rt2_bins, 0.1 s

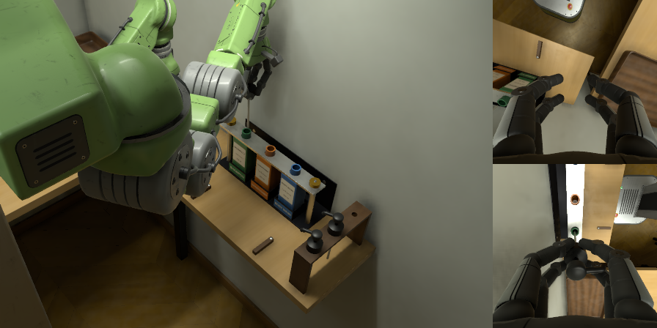R 597 117 295, 0 0 -100, -100 -3 0, 4, tips 20 -7 144, 18 13 145, -18 15 145, -18 -13 146. L 454 281 228, 0 0 -100, -31 95 0, 36, tips 19 26 146, 18 -25 147, -18 -25 147, -18 25 146. Base. Camera -161 -617 1089, 51 49 -71, 73 -69 5

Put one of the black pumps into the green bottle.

0 128 128 125 129 129 128 255 128 128 128 128 128 128 128 128 128 128 128 128 128 128 128 128 128 128 183 128 128 128 128 128 128 128 128 128 128 128 128 128 128 128
